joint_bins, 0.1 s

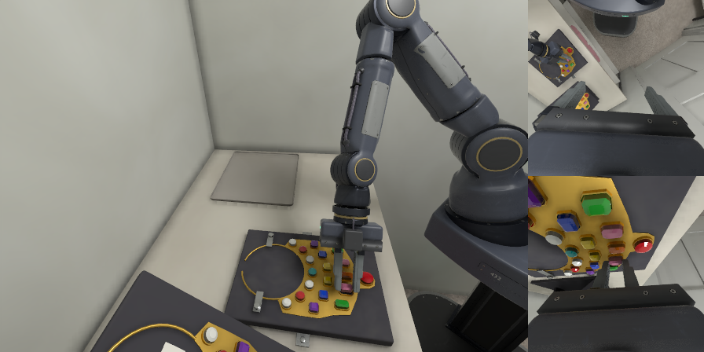R joints 58 28 37 125 -7 10 -66, 421 -260 46, 43 37 -82, -66 75 0, 23. L joints -42 24 5 55 -17 115 42, 376 30 466, 0 0 -100, 0 100 0, 110. Torso joints 506. Base. Camera 722 -117 518, -50 -65 -57, -77 64 -5

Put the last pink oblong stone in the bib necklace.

123 128 124 128 127 127 130 76 128 128 128 128 128 128 128 255 128 128 128 128
